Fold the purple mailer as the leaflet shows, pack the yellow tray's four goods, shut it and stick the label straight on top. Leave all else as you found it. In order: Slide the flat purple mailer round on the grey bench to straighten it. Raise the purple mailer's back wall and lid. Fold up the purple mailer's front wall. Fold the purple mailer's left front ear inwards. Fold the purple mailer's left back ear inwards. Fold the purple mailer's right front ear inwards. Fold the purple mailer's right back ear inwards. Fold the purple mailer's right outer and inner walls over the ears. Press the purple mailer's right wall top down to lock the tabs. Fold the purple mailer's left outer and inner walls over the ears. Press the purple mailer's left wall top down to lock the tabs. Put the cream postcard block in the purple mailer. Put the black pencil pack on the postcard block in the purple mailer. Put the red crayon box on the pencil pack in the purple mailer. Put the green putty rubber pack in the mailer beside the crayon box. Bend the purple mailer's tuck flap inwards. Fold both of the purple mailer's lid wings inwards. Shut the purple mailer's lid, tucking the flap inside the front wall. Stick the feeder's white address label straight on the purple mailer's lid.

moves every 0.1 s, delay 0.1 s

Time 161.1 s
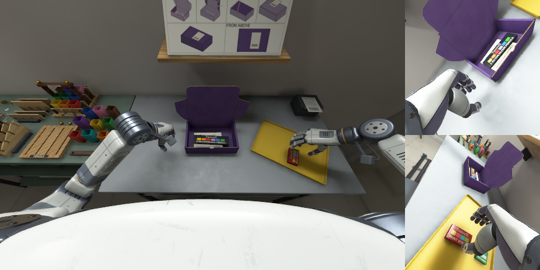C558 R609637315498600501409498542059t515509624i521584626m504584625r487585622l473586610e634577227 L462626318495599487466486407034t515478624i521429625m504429625r487429621l472427610e395615262 E500557

hold
hold
hold
R500510500500501500500e499501500
R501519501500502500500e497507500
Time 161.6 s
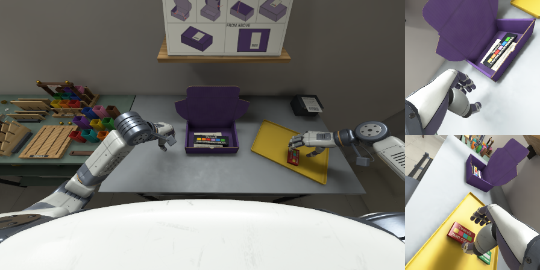C558 R609640315499600500409499542059t515509624i521584626m504584625r487585622l473586610e634578228 L462626318495599487466486407034t515478624i521429625m504429625r487429621l472427610e395615262 E500557

R501523501500503500500e496510499
R501520500e497509500
R501518500e497508501
R500516500e496508501
R500510500e497505500
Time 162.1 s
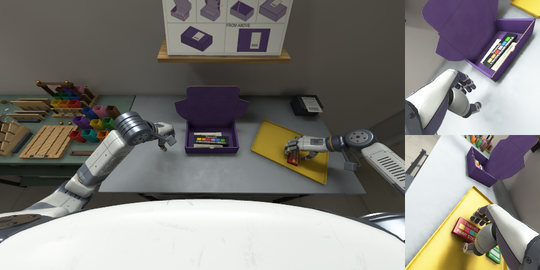C558 R610650315499600500410499544059t515509624i521584626m504584625r487585622l473586610e633582228 L462626318495599487466486407034t515478624i521429625m504429625r487429621l472427610e395615262 E500557

Re499502499
hold
hold
hold
Rt500505500i500496500m500495500r500495500l500496500
hold
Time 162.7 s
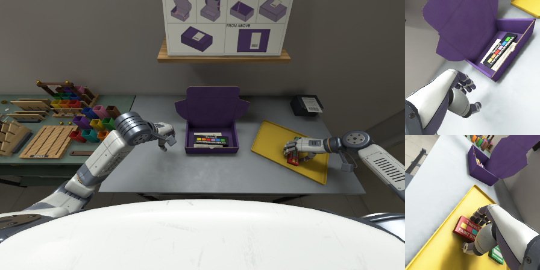C558 R610652315499600500410499544059t515510624i521584626m504584625r487584622l473586610e632584229 L462626318495599487466486407034t515478624i521429625m504429625r487429621l472427610e395615262 E500557

Rt500505500i500495500m500495500r500495500
Rt500504500i500495500m500495500r500495500l499497500
Rt500504500i500495500m500495500r500495500l499497500
Rt500504500i500494500m500495500r500495500l500497500
Rt500504500i500494500m500495500r500494500l500497500
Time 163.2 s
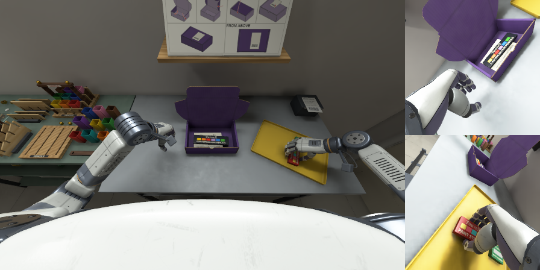C558 R610652315499600500410499544044t515516625i521576626m504575625r487576622l472580610e632584229 L462626318495599487466486407034t515478624i521429625m504429625r487429621l472427610e395615262 E500557

Rt500499500i500494500m500501500r500494500l500497500
Rt500504499i500498499m500500499r500499500l500492500
Rt500510498i500497499m500499499r500499499
Rt500515498i500496499m500497499r500498499
Rt500513498r500498499
